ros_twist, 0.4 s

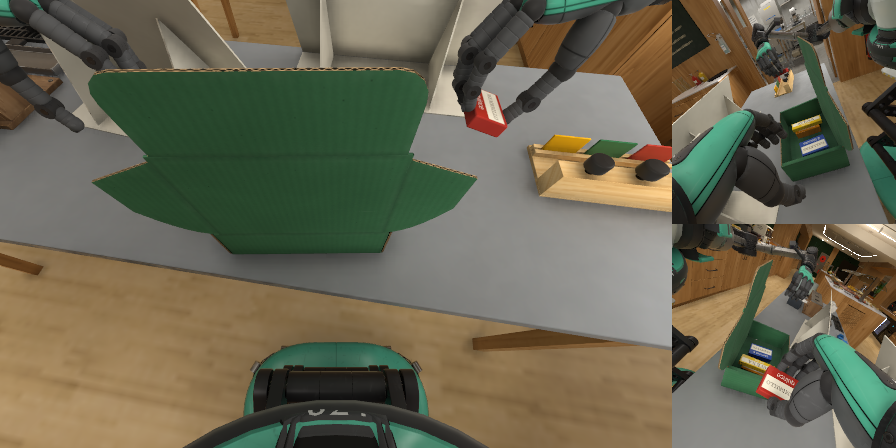R 436 -169 209, -21 30 -93, 13 95 28, 35, tips 15 20 124, 21 71 126, 4 71 125, -13 70 122, -27 66 109. L 430 258 210, -19 -31 -93, -16 95 -28, 67, tips 15 -6 124, 21 -88 125, 4 -87 125, -12 -88 122, -27 -90 109. Base. Head 0 47. Camera 189 0 395, 46 0 -89, 0 -100 0

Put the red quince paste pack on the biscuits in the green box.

right_twist: {linear: {x: -0.012, y: 0.125, z: -0.044}, angular: {x: -0.13, y: -0.02, z: 0.07}}
right_gripper: {position: 0.020}
right_thumb: {thumb_x: 0.000, thumb_y: 0.000, thumb_z: 0.000}
right_index: {index_x: 0.000, index_y: 0.000, index_z: 0.000}
right_middle: {middle_x: 0.000, middle_y: 0.000, middle_z: 0.000}
right_ring: {ring_x: 0.000, ring_y: 0.000, ring_z: 0.000}
right_little: {little_x: 0.000, little_y: 0.000, little_z: 0.000}
left_twist: {linear: {x: 0.000, y: 0.000, z: 0.000}, angular: {x: 0.00, y: 0.00, z: 0.00}}
left_gripper: {position: 0.067}
left_thumb: {thumb_x: 0.000, thumb_y: 0.000, thumb_z: 0.000}
left_index: {index_x: 0.000, index_y: 0.000, index_z: 0.000}
left_middle: {middle_x: 0.000, middle_y: 0.000, middle_z: 0.000}
left_ring: {ring_x: 0.000, ring_y: 0.000, ring_z: 0.000}
left_little: {little_x: 0.000, little_y: 0.000, little_z: 0.000}
cmd_vel: {linear: {x: 0.000, y: 0.000}, angular: {z: 0.000}}
head: {pan: 0.00, tilt: 0.00}
